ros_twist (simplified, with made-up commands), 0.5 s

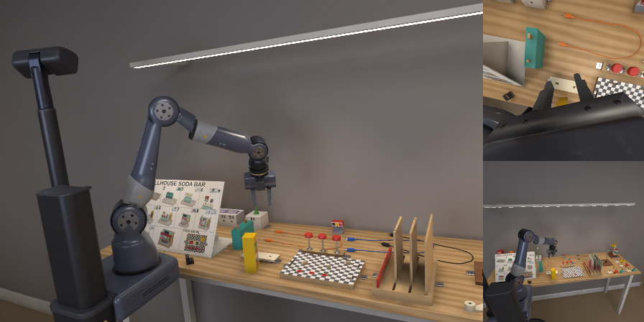R 415 -312 205, 26 13 -96, 45 -90 0, 43. Base. Camera -823 -947 618, 86 49 -18, 48 -87 -10

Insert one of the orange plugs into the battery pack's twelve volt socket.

twist: {linear: {x: 0.225, y: 0.010, z: -0.082}, angular: {x: -0.06, y: 0.05, z: 0.97}}
gripper: {position: 0.036}
cmd_vel: {linear: {x: 0.000, y: 0.000}, angular: {z: 0.000}}
